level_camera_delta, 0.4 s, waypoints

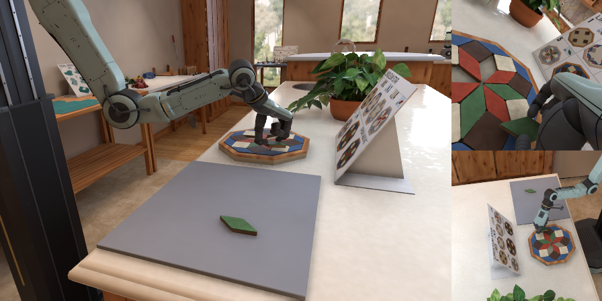R 142 328 901, 0 100 0, 89 0 45, 19, tips 23 30 129, 23 82 131, 8 54 76, -13 51 67. Base. Camera 1297, -1 36 93, 100 3 0

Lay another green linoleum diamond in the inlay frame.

R471501592500502500485t501507498i501494498m500499500r500499500 B500500500
